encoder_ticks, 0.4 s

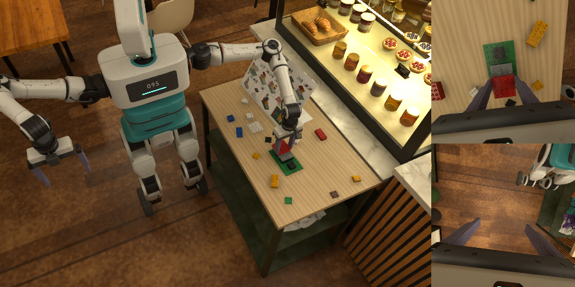R joints -8 119 25 106 -58 95 -154, 364 -393 1150, 0 0 -100, 0 100 0, 128. L joints 76 80 -95 92 -94 71 15, 402 497 846, 0 0 -100, 3 -100 0, 63. Torso joints 395. Base. Camera 1146 -160 2146, -56 23 -80, 41 91 -2
1952,3400,2331,3259,1384,3129,300,128,2908,2958,971,3100,983,2858,2219,63,395,0,0,2048

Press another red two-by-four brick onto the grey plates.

1943,3409,2336,3254,1389,3125,301,128,2890,2945,962,3081,985,2832,2212,53,394,0,0,2048
